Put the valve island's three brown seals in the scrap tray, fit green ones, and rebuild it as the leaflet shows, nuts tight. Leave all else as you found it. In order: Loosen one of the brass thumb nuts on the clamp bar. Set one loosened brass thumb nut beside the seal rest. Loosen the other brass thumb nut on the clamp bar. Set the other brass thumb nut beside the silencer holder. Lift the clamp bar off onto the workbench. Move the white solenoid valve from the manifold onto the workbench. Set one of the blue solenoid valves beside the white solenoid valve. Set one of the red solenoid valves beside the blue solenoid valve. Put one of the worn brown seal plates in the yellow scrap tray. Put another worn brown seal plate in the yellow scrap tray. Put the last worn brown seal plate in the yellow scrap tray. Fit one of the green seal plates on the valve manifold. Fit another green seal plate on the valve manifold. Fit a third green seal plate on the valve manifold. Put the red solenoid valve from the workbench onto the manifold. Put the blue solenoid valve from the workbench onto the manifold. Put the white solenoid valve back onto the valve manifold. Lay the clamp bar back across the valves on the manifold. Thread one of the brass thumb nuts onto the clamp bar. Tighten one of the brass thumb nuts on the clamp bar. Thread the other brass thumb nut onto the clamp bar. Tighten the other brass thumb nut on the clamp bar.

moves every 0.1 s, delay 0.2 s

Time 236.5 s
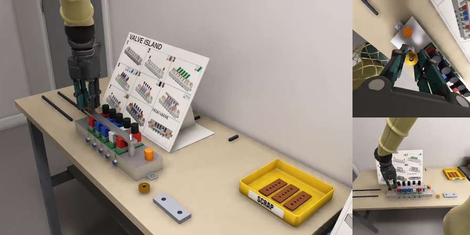C525 R434607504500600500584500445026e439462422

R499501501499556499500
R499501501499556500500e460482530
R499502501499555500500
R499502501499555499500e461488529
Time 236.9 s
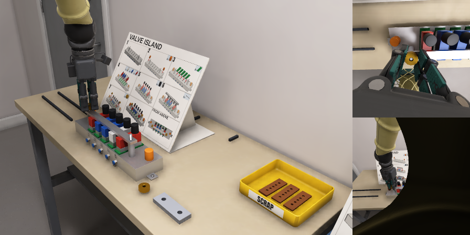C525 R434607504500600500515500401026e422453433

R499502501499555499500
R499502501499555500500
R499502501499555500500
R499502501499555499500e462497530
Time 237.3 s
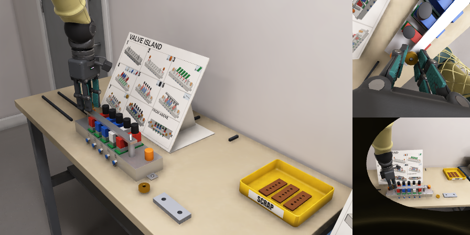C525 R434607504500600500437500422026e407449444

R499502500499555499500
R499502500499556500500
R499502500499556500500e464503530
R499502500499555500500
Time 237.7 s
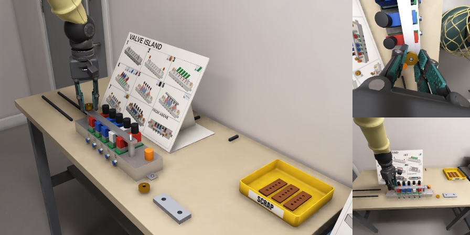C525 R434607504500600501400500495026e391448456

R499503500499555500500e464508530
R499503500499543500514
R499503500499520500509
hold
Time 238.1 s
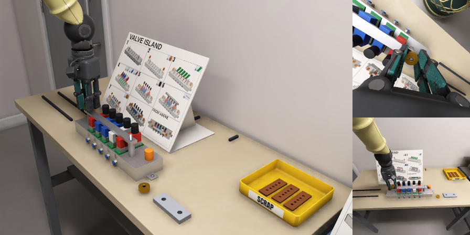C525 R434607504501600501424500565026e377450466

R500500500
hold
R499499500500500500500
R500500500
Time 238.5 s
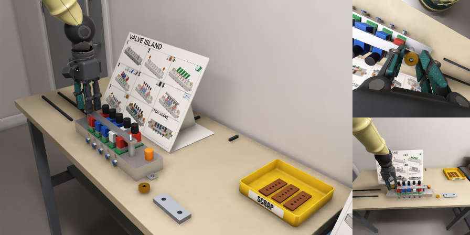C525 R434608504501600500427501568035e376451468

hold
hold
R499500500500477500500
R499500500500454500500e531493477
